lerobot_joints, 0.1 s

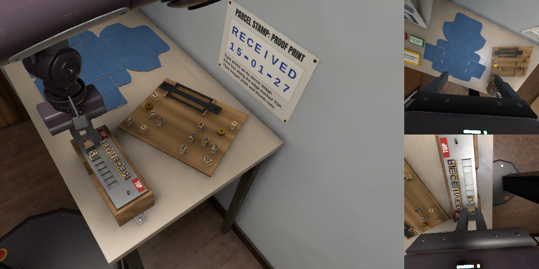R joints 106 24 -126 133 -58 -9 -66, 286 -99 121, 0 0 -100, -98 22 0, 15. L joints 134 13 -133 73 -76 49 144, 571 154 396, 0 0 -100, 9 -100 0, 110. Torso joints 790. Base. Camera 145 -501 635, 51 34 -79, 64 -76 8
{"right_j1.pos": 105.9, "right_j2.pos": 24.4, "right_j3.pos": -126.3, "right_j4.pos": 133.1, "right_j5.pos": -58.2, "right_j6.pos": -8.5, "right_j7.pos": -65.9, "right_grip.pos": 14, "left_j1.pos": 134.0, "left_j2.pos": 13.4, "left_j3.pos": -133.3, "left_j4.pos": 72.8, "left_j5.pos": -76.0, "left_j6.pos": 49.2, "left_j7.pos": 143.8, "left_grip.pos": 100, "t1.pos": 789.9, "forward.pos": 0.0, "left.pos": 0.0, "turn_left.pos": 0.0}

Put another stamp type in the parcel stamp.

{"right_j1.pos": 105.1, "right_j2.pos": 24.0, "right_j3.pos": -126.8, "right_j4.pos": 132.3, "right_j5.pos": -57.8, "right_j6.pos": -9.2, "right_j7.pos": -66.8, "right_grip.pos": 0, "left_j1.pos": 134.0, "left_j2.pos": 13.4, "left_j3.pos": -133.4, "left_j4.pos": 72.8, "left_j5.pos": -76.0, "left_j6.pos": 49.2, "left_j7.pos": 143.8, "left_grip.pos": 100, "t1.pos": 789.9, "forward.pos": 0.1, "left.pos": 0.0, "turn_left.pos": 0.0}
